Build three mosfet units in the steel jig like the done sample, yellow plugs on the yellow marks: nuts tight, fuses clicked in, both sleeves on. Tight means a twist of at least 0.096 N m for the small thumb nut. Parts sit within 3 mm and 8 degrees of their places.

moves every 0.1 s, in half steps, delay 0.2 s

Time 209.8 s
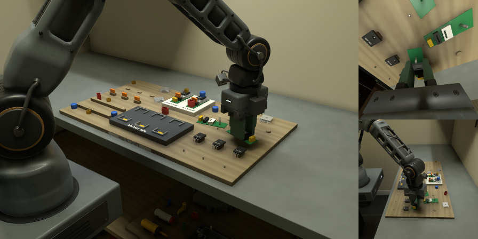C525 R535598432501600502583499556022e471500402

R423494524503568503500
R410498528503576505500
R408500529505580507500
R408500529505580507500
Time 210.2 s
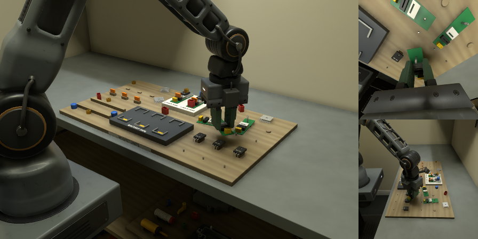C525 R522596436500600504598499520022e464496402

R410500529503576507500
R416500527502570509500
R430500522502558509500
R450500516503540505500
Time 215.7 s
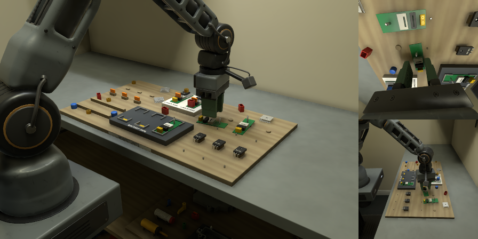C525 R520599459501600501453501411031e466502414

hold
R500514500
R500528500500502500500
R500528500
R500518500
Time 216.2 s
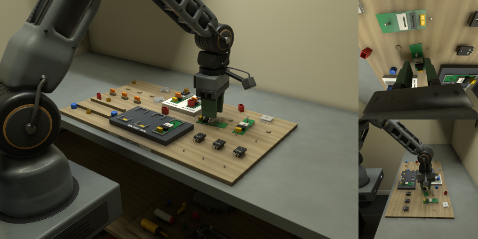C525 R520601459501600501453501411031e467503415

R500510500
R500506500
hold
hold
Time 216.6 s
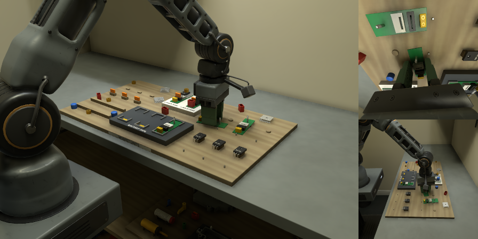C525 R520605460501600501453501412031e468504416

R500500500500500500469
hold
hold
hold
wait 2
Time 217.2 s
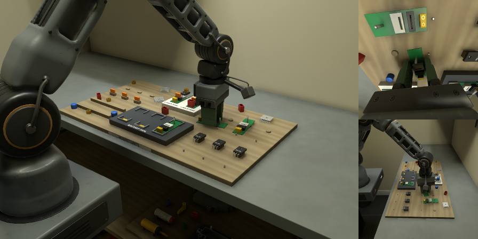C525 R520605459501600501453501412024e468504416

hold
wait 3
R500478500
R496458501500498500500
R483456502500490500500
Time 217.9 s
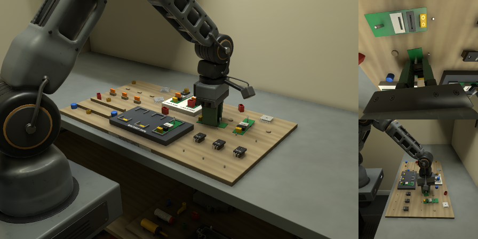C525 R520605459501600501453501412022e467503415

R467466503502476500500
R437480507504454501500
R408494511504436501500
R395500512506424501500
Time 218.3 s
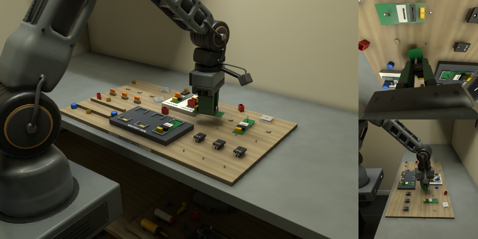C525 R515596460501600502466502406022e460498412

R391500511506418501500
R389500511506416499500
R391500513506416499500
R401500511506422499500
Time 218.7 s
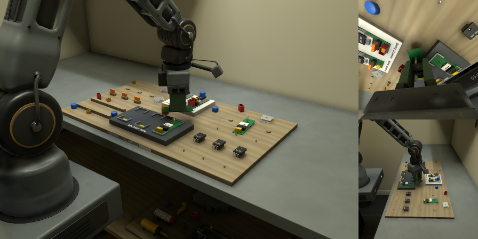C525 R491596462499600506524506403022e448492408

R416500508506432499500
R441500508506452499500
R464502504504472501500
R483508502500486500500
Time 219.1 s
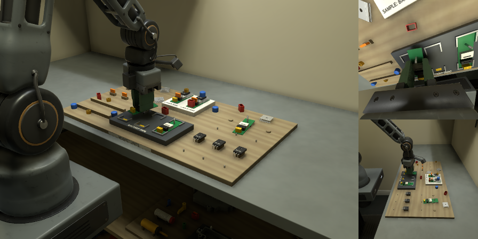C525 R471596464497600509571509431022e441490404

R496512501500496500500
hold
hold
hold
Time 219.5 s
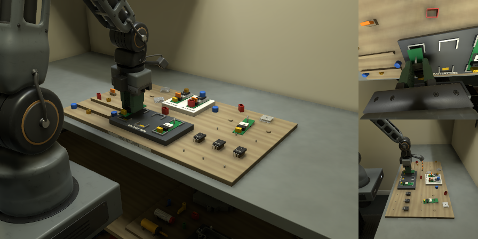C525 R467598465496599510578509438022e441490405

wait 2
R500506500
R500512500
R500510500
R498504498
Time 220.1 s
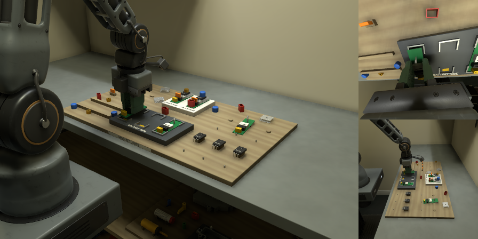C525 R467598465496599510577509437022e441491406

R498502498497500503500
R500502500493500505500
R502502498
R503500497498500500500
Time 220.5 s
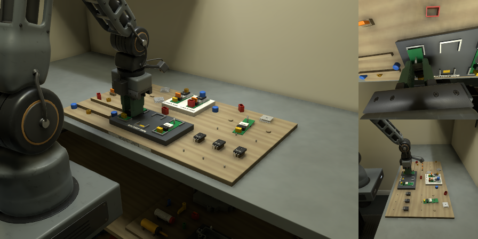C525 R467600465494600508577509437022e442491407

R502502498495500493500
R502504500488500487500
R500506502492500490500
R500506502
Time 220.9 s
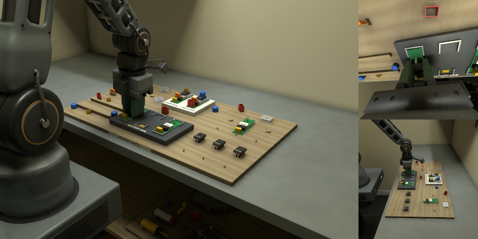C525 R468600465498600504578504437022e442491408

hold
R500502500
hold
hold
R500502500500500500510
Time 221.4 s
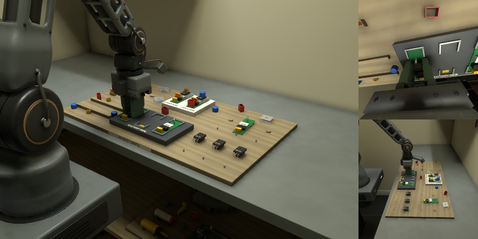C525 R468601465500600501578501437022e442492409

R500502500500500500506
hold
hold
hold
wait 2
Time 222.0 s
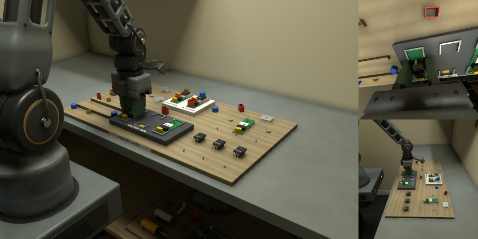C525 R468601465500600501578500437029e442492409

hold
R500478500
R502460498
R515464495
R536480494500502500503
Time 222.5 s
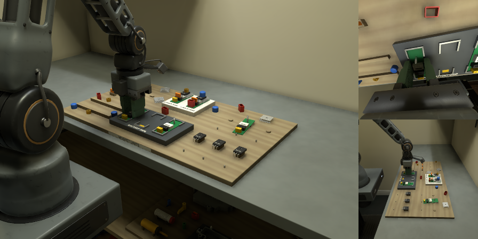C525 R468598465500600501578501437028e441491406

R572492489502502498500
R602498481
R620502477502500498500
R624502478503500497500
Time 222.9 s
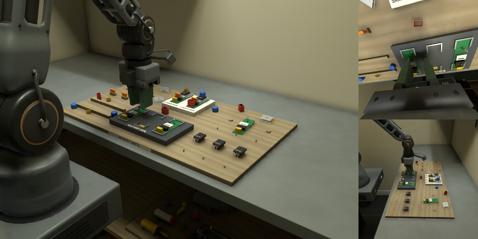C525 R479594463501600502577501436029e445491406

R624500476503498497500
R624500476503496497500
R624500476503492497500
R622502477503490497500
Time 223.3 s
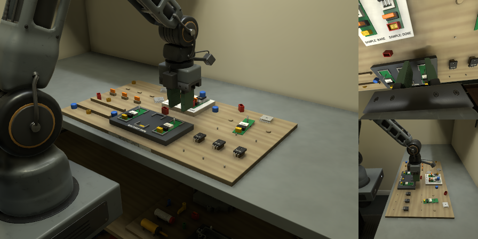C525 R507594458502600505578501437031e457495408

R611508479501492496500
R596512482501492496500
R568514488501492496500
R541514492500496498500
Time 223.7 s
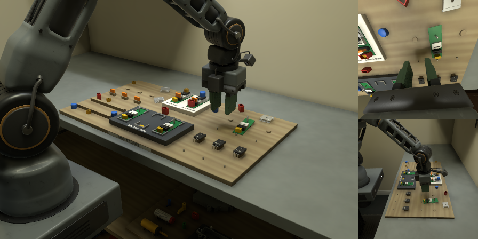C525 R532595453504600506581501442031e471503410

R517510498
hold
R500500500
R500500500500498500500
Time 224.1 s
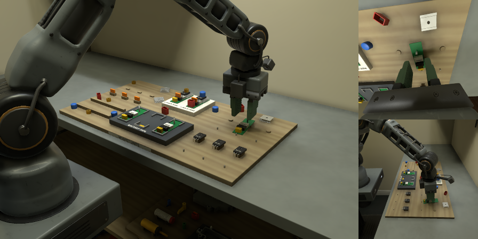C525 R540597452504600507583500444031e474506410

hold
hold
hold
R502518502
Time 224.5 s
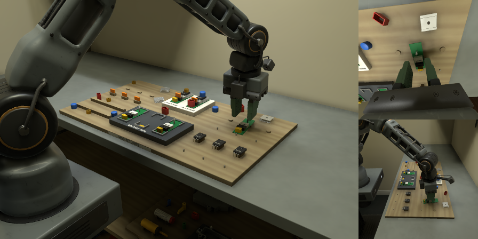C525 R540597452504600507584500445031e474506410

R502536502500498498500
R502534502
R502520500
R502510500
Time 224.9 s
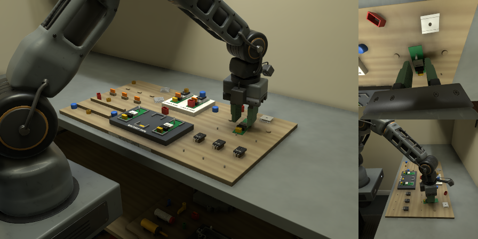C525 R540603452505600507584500446031e476508412

hold
R500502500
R500500500502500500469
hold
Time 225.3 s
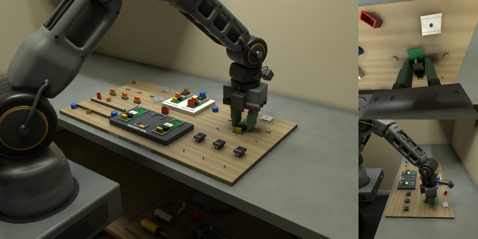C525 R540604452505600507584500446031e477508412

R500500500
hold
hold
hold
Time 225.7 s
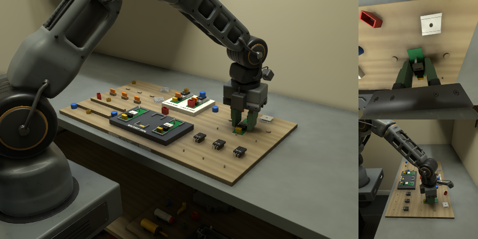C525 R540604452505600508584500446025e477508412

hold
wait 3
R500478500
R496456499
R485446501
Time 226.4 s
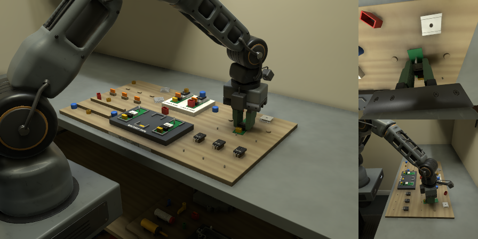C525 R540604452505600508584500446022e476508411

R469450501500502502500
R440468503499506504500
R413490504501510506500
R403498505501508504500
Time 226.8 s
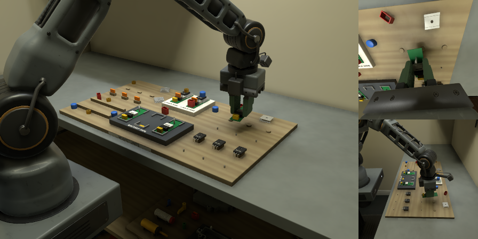C525 R535593452504600508583501445022e469501409

R400500507501508504500
R396500506501506506500
R396500506501506506500
R396500506503504507500
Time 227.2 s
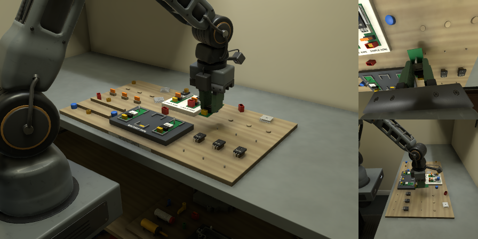C525 R513593454502600509579504439022e456494405

R399500505503502507500
R409500505
R421502505501500504500
R444512504
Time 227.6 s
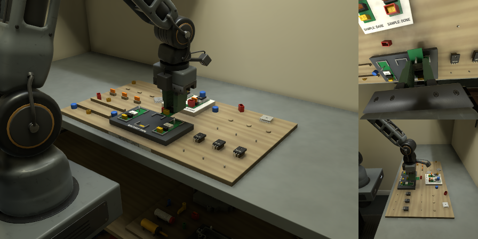C525 R491592454498599510578508437022e445490401

R469522503
R487524501
R496518499
R500510500
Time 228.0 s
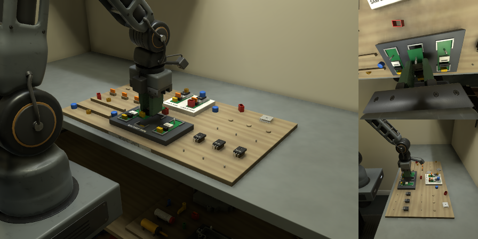C525 R480596455497599510577509437022e443490401

hold
hold
hold
hold
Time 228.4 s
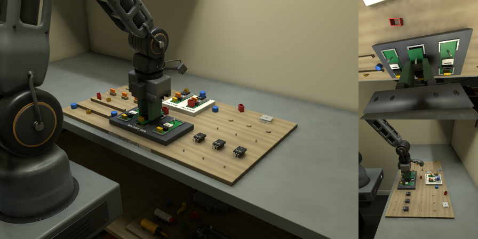C525 R480598455496599510577509437022e444490402

R500506500
R500512500
R498508500
R497502497500498502500
R498502498497498503500
R500504498493500505500
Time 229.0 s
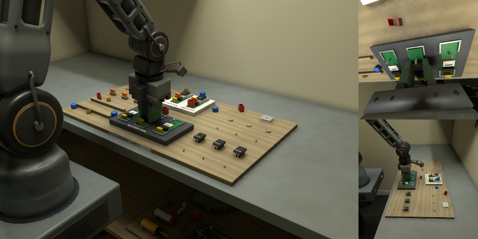C525 R480599455496599510578509438022e444490402

R502502498
R502500498
R502502498495500493500
R502504500488500487500
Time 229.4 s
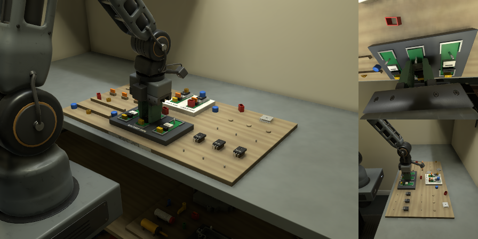C525 R480600455494600507578509438022e446491404

R500506502492500490500
R500506502
hold
R500502500
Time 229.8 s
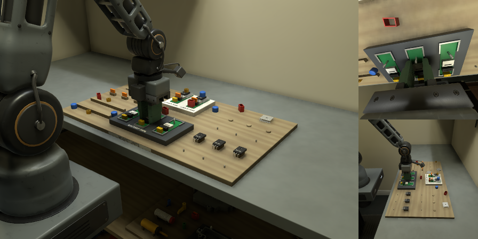C525 R480601455500600502578501437022e445491405

R500502500500500500500
hold
R500502500500500500510
R500502500500500500506
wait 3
